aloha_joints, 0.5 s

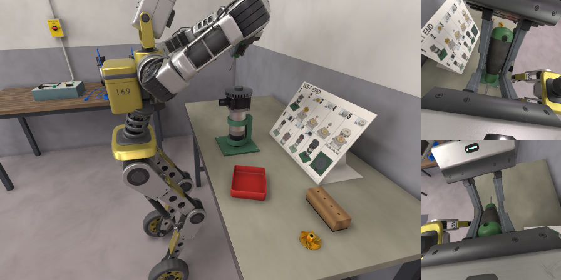R joints 129 27 -107 91 -31 57 -38, 424 41 420, -1 67 -74, 100 1 0, 33. L joints 102 46 -74 99 126 -74 -31, 424 61 403, 0 -71 -71, -100 0 0, 38. Torso joints 369. Base. Camera -27 -910 565, 27 83 -49, 95 -32 -2
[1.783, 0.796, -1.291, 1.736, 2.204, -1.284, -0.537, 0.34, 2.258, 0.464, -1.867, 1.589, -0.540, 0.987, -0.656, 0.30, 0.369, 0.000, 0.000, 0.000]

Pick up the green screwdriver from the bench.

[1.803, 0.814, -1.268, 1.708, 2.230, -1.336, -0.551, 0.55, 2.279, 0.494, -1.855, 1.575, -0.530, 1.040, -0.655, 0.21, 0.370, 0.000, 0.000, 0.000]
